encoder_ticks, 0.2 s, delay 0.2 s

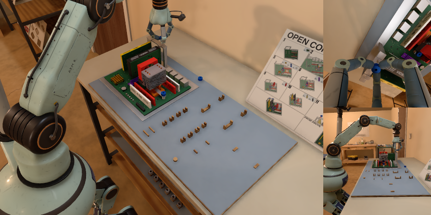R joints -20 35 60 -4 75 -163, 564 198 141, 0 0 -100, -100 -5 0, 14, tips 0 -16 131, 12 6 132, -14 7 132. Torso joints 208. Base. Camera -37 -581 726, 42 56 -71, 78 -63 -4
1825,2443,2735,2006,2905,198,14,0,-16,131,12,6,132,-14,7,132,208,0,0,2048

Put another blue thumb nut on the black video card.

1827,2433,2759,2007,2886,197,0,0,-11,129,7,1,128,-8,1,128,208,0,0,2048
